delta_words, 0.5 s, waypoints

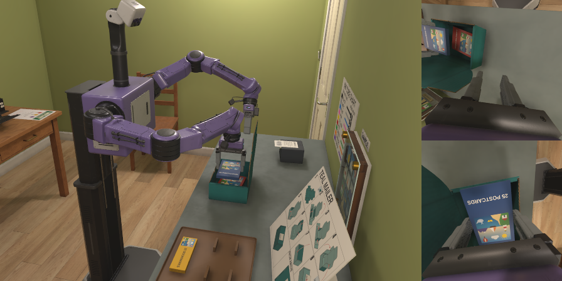R 93 673 1281, -1 100 -1, -98 -1 19, 89. L 184 624 1549, -8 91 -41, 18 42 89, 40. Base. Camera 795, 1 40 92, 100 -2 0

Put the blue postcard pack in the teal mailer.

R right 11 down 77 away 52 cw 1 close 11 L near 1 tipaway 0 B500500500
